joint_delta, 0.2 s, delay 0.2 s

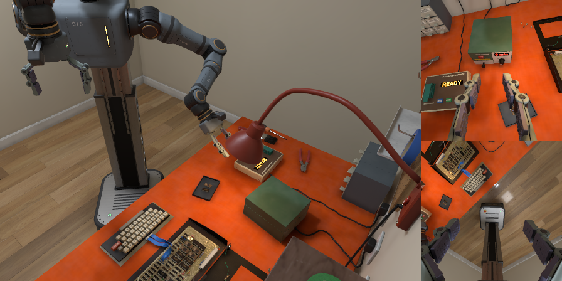R joints 106 -22 11 7 -116 25, 606 22 1327, 0 0 -100, 0 -100 0, 106. L joints -23 64 118 11 -72 -106, 456 497 978, 47 53 -70, 65 -75 -13, 40. Torso joints 814. Camera 1295 289 1704, -77 12 -62, 13 99 4

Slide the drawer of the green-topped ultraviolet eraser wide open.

R500500500500500500501 L484364246333836506500
